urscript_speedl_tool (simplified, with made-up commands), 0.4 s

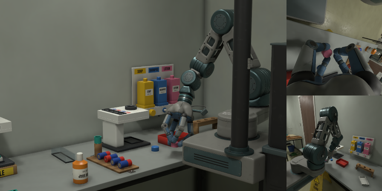R 115 460 1681, -30 85 -44, -91 -39 -13, 21, tips 0 -30 157, 9 0 152, 0 9 152, -31 0 157. Base. Camera 528, 0 16 99, 100 1 0

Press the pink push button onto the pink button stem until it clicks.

speedl(in_tool([-0.097, -0.027, -0.194, -0.06, -0.55, -0.67]), a=5)
rq_move(248)
set_thumb([0.000, 0.030, -0.023])
set_index([-0.039, 0.000, -0.039])
set_middle([0.000, -0.039, -0.039])
set_ring([0.045, 0.000, -0.041])
set_base([0.000, 0.000, 0.000])
